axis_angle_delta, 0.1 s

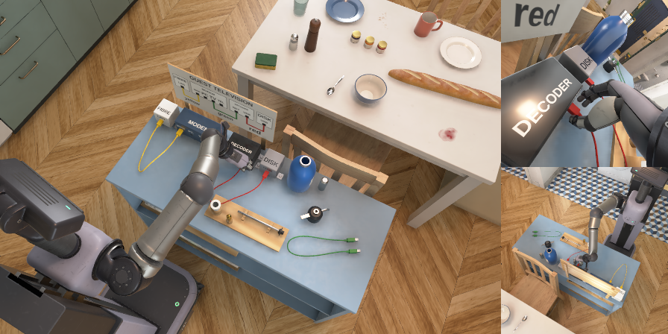R 598 -212 49, 15 0 -99, 0 -100 0, 26, tips 12 20 105, 20 59 105, 5 59 105, -8 34 55. Base. Camera 56 -512 1352, 38 19 -91, 47 -88 1

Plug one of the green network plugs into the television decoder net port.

position: -1.3 0.3 1.6; rotation: -0.01 -1.00 0.00 9.2; gripper: 2.7; thumb: 0.0 0.0 0.0; index: 0.0 0.0 0.0; middle: 0.0 0.1 0.0; ring: 0.0 0.0 0.0
base: 0.0 0.0 0.0
